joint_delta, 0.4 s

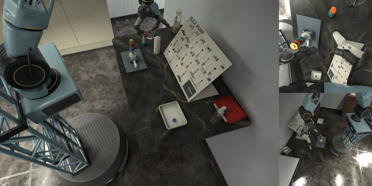R joints -5 34 10 107 -9 41 28, 682 139 943, -1 0 -100, 99 -15 -1, 49, tips 0 -38 159, 30 125 157, 0 35 161, -30 125 157. Torso joints 511. Camera 202 -561 1551, 27 48 -83, 84 -54 -4

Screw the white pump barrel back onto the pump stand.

R583568604414397541160499t500500499i500500501m500500500r500500500
